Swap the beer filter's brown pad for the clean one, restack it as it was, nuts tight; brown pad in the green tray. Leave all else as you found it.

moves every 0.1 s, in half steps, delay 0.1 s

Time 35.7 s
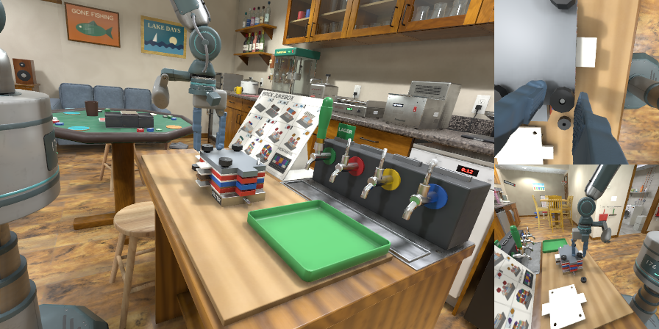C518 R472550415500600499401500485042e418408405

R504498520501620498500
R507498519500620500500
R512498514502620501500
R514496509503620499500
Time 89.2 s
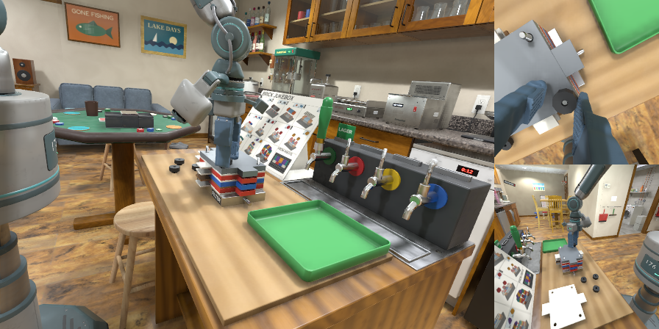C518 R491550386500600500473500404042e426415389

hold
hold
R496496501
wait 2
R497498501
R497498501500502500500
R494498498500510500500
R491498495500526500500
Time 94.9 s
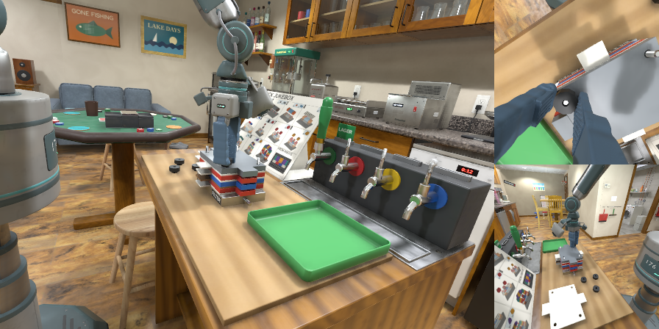C518 R492550394501600500506500600028e426416392

R482496497497380501500
R483496493497380501500
R486496490496378499500
R489496488496378499500
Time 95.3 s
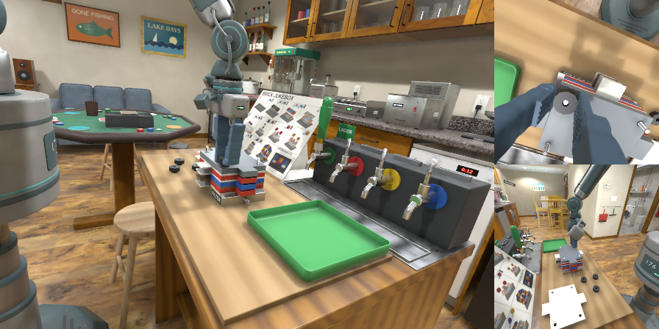C518 R489550393500600501434499575028e425415392

R491496487496380499500
R494496486496380499500
R498496485496380499500
R500496485497380497500
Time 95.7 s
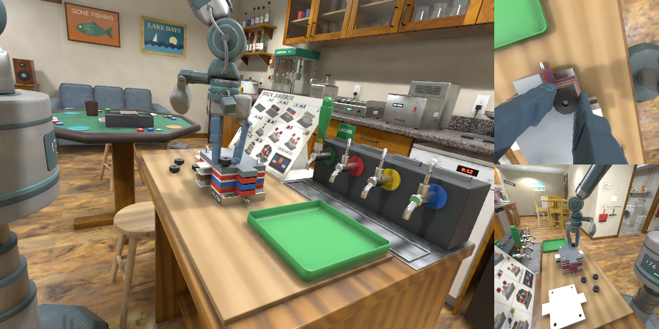C518 R488550390499600501401500484028e425414390

R504496487497380497500
R507496490497382497500
R507496492499400497500
R506496495499424497513
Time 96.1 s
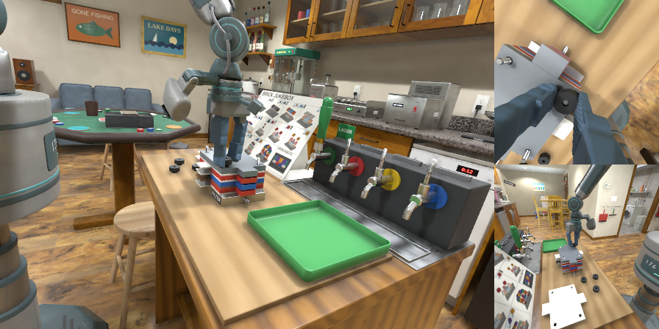C518 R489550387499600500441500419028e425415389

R501496498499458497500
R498496499
hold
hold
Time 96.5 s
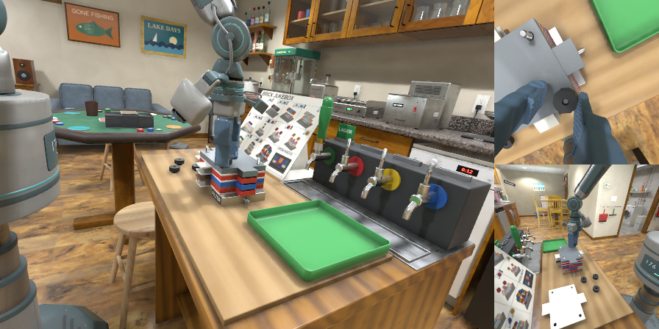C518 R490550387500600500473500404042e426415389

hold
hold
R497498497500510500500
R493500496500526500500
R485500500501562498500
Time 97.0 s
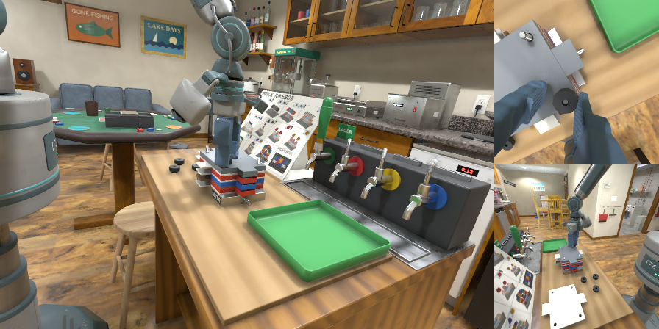C518 R490550386500600500468500405042e426415388

R483498507501598498500
R483496514500618500500
R486496517502620501500
R490498518502620501500
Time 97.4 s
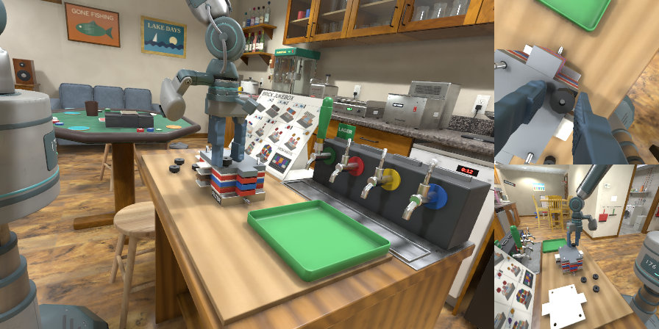C518 R488550388500600499413500451042e424414390

R494498519502620501500
R500496521500620500500
R504496520500620500500
R507498517501620498500
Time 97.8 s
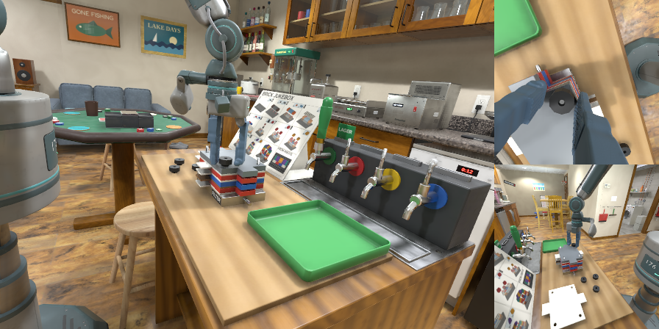C518 R487550392500600499407500537042e425414392

R510498514503620499500
R514496510503620499500
R515496507503620499500
R513498504500620500500
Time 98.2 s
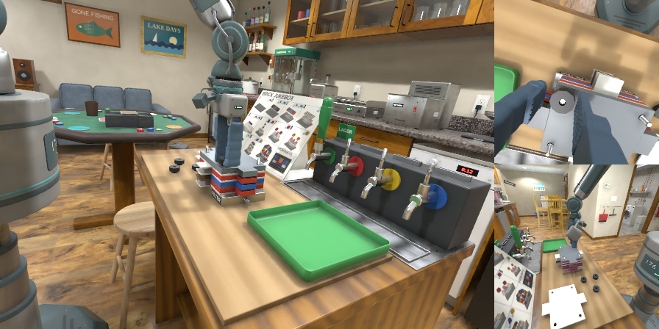C518 R490550394500600500471500596042e426415393

R517498499500620500500
R516496495501620498500
R514496490501620498500
R510498486501620498500
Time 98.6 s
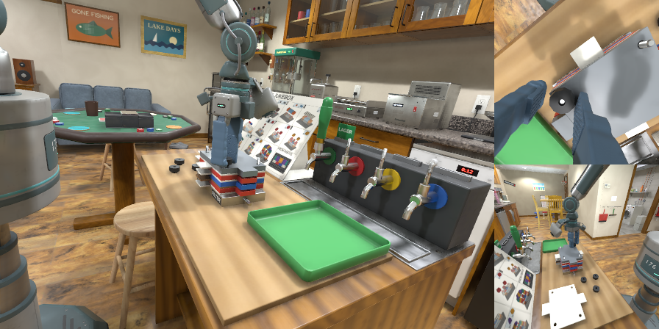C518 R494550394500600500547500588042e427417393

R509498486501620498500
R505496485501620498500
R500496481500614500500
R497496484500588500500
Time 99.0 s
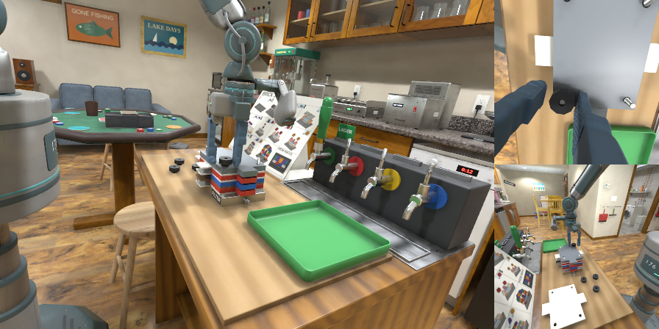C518 R496550391500600500600500507042e428418390

R496498492500554500500
R494496500500526500500
R491496501498508499460
hold
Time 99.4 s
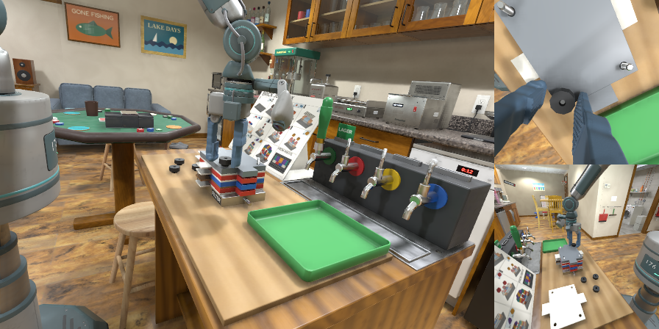C518 R496550389500600500596500472042e428418390

R496498501
R497498501
R497498501500492500500
R498498506500458500500
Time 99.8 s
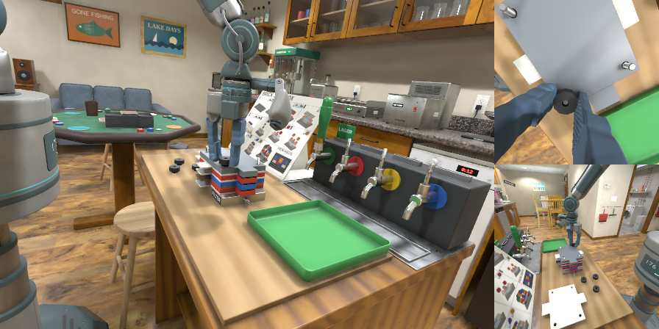C518 R495550389500600499596499472028e428418390

R499498510500422500500
R496498513500396500500
R493498515500386500500
R490498514499382502500
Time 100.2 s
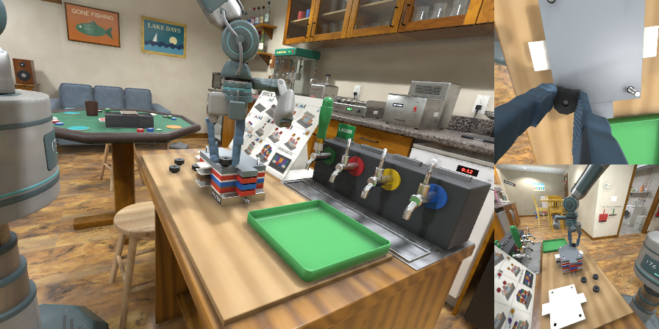C518 R495550391501600500595499532028e427417391

R488498513497380501500
R484498510498378499500
R483498507497380501500
R482498505497380501500
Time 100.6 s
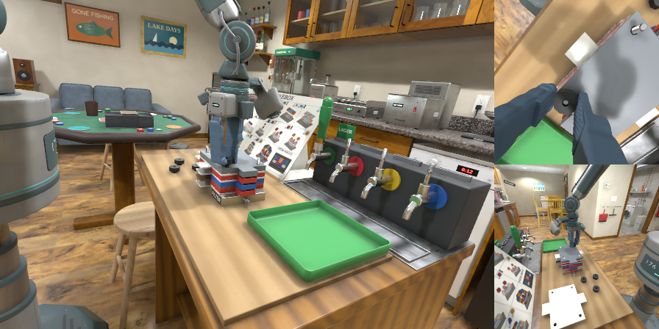C518 R493550393501600500544500590028e427416392

R481498500497380501500
R482498497497380501500
R483498495497380501500
R484498491498380499500
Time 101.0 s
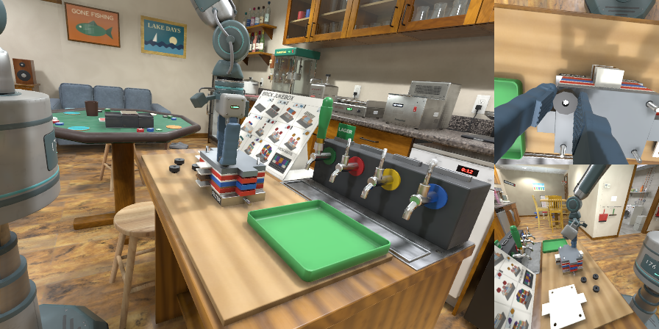C518 R490550393500600501458500591028e425415392

R487498488496380499500
R490498486496380499500
R494498486496380499500
R497498484496380499500
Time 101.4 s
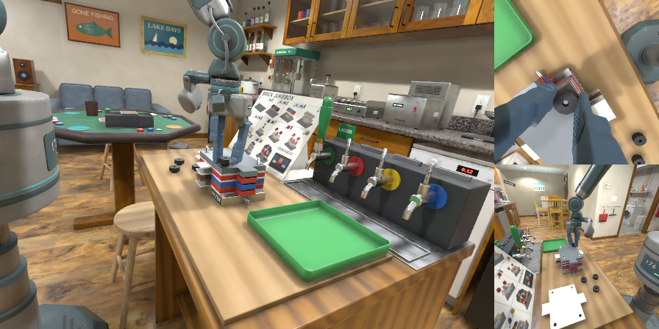C518 R488550391500600501403500524028e425414391

R500498485497380497500
R504498487497380497500
R506498487497382497500
R507498492499392497500
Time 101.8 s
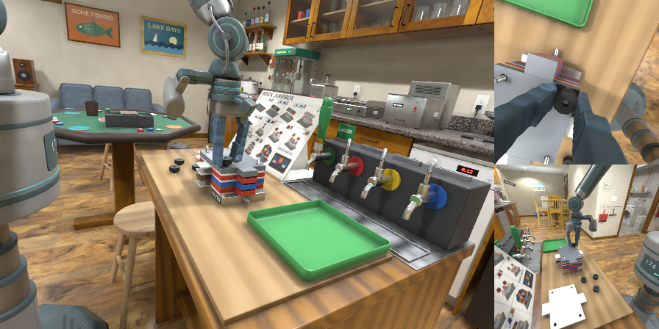C518 R489550388499600501428500431028e425415389

R506498494499412497513
R503498497499448497500
hold
hold
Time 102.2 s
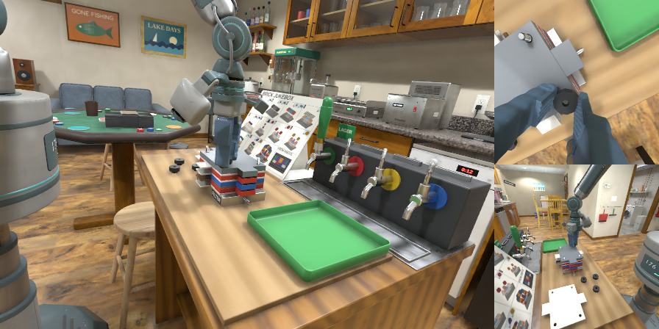C518 R490550387499600500472500404030e426415389

hold
hold
hold
R495496496500510500500
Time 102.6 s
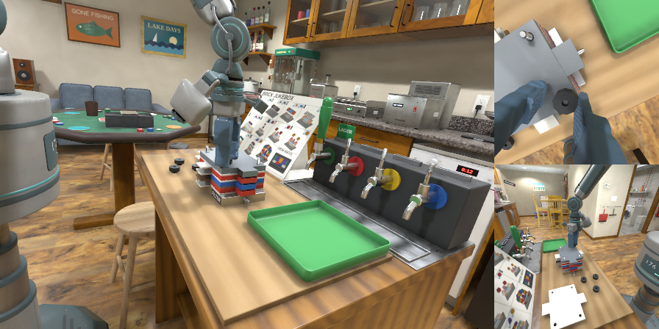C518 R490550387500600500473500404042e426415389

R491498495500526500500
R487498500501562498500
R483498507501600498500
R483496514500618500500
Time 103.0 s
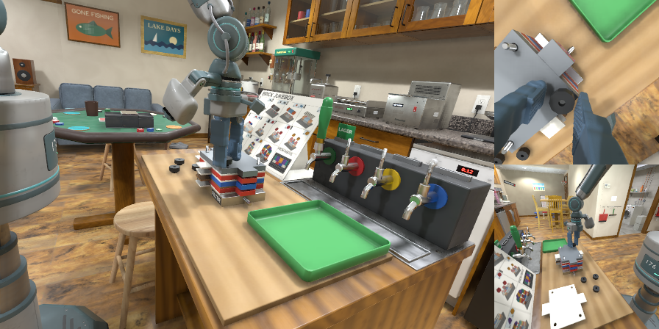C518 R488550386501600500434500425042e425414389

R486496517500620500500
R492498520502620501500
R496498520502620501500
R500496519502620501500
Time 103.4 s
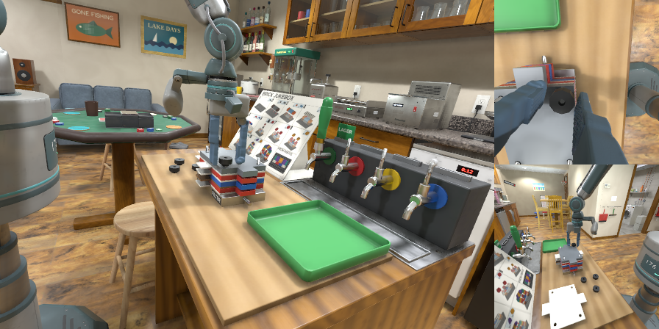C518 R487550390500600500400500493042e424413390

R502496520501620498500
R505498516501620498500
R510498516503620499500
R514498510503620499500
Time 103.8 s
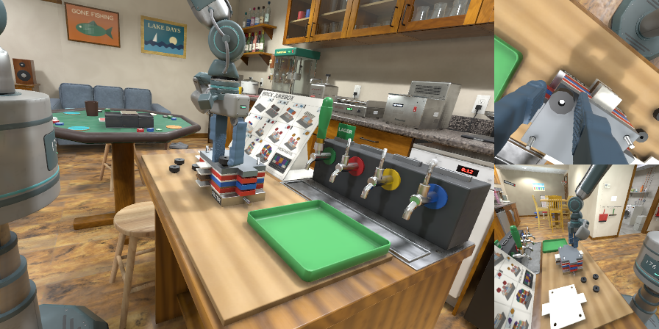C518 R488550393500600499433501574042e425414392

R515496507502620501500
R516496503502620501500
R517498499501620498500
R516498495501620498500
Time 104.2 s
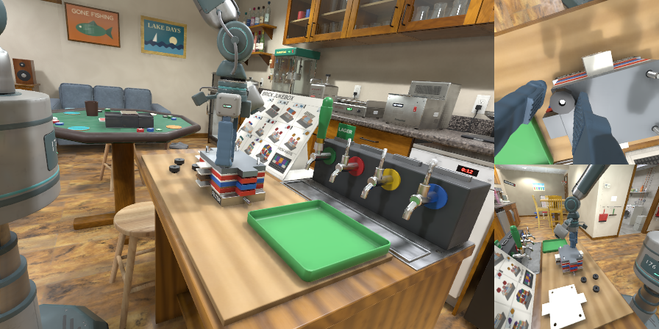C518 R492550395500600500516500599042e426416393

R513496491501620498500
R510496486500620500500
R507498485500620500500
R505498483501620498500
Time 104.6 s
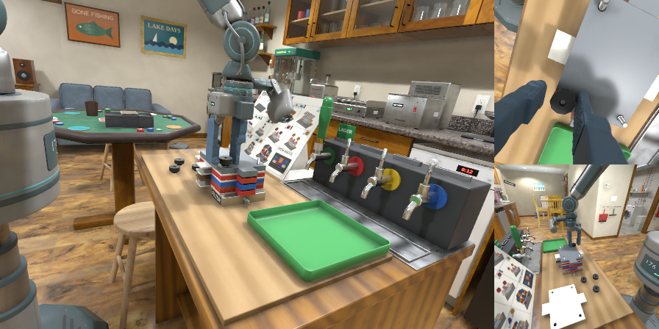C518 R496550392500600500587500549042e428418392

R502496482501614498500
R498496487500588500500
R496496492500556500500
R492498498498526499500
